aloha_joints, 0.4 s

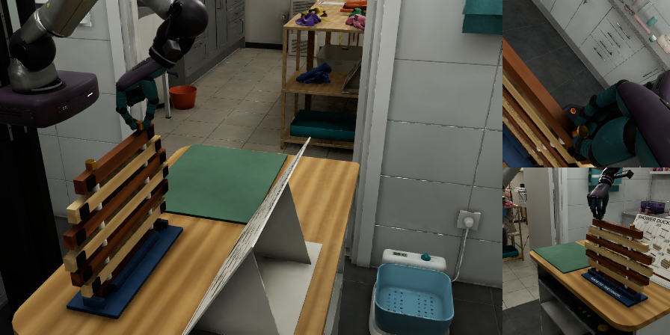R joints 0 49 -39 65 -1 96 126, 499 -252 299, 0 0 -100, -94 -34 0, 8, tips 16 33 124, 24 58 125, 6 55 125, -10 43 56, -22 42 51. Torso joints 753. Base. Camera 1010 -1160 689, -26 86 -44, 96 28 0
[-0.004, 0.853, -0.681, 1.143, -0.013, 1.682, 2.203, 0.09, 0.016, 0.033, 0.124, 0.024, 0.058, 0.125, 0.006, 0.055, 0.125, -0.010, 0.043, 0.056, -0.022, 0.042, 0.051, 0.753, 0.000, 0.000, 0.000]

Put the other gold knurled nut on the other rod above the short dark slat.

[0.039, 0.896, -0.691, 1.066, 0.065, 1.789, 2.315, 0.00, 0.018, 0.047, 0.120, 0.022, 0.050, 0.123, 0.006, 0.050, 0.122, -0.010, 0.043, 0.056, -0.021, 0.042, 0.051, 0.753, 0.000, 0.000, 0.000]
